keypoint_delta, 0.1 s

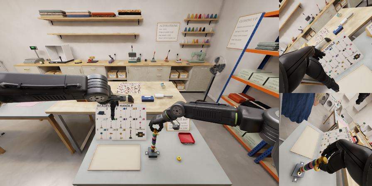R 96 472 365, 0 100 0, -96 0 29, 18, tips 12 23 104, 20 54 105, 5 54 105, -8 34 48, -18 34 43. L -123 311 354, 0 100 0, 2 0 -100, 81, tips 13 10 103, 18 -89 104, 3 -90 105, -11 -90 102, -24 -88 86. Base. Camera 734, 0 51 86, 100 0 0

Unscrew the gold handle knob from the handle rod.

R500498500485500504513499495t500514496i499493498m500494497r500500501l500500500 L499500500501499499501499499 B500500500
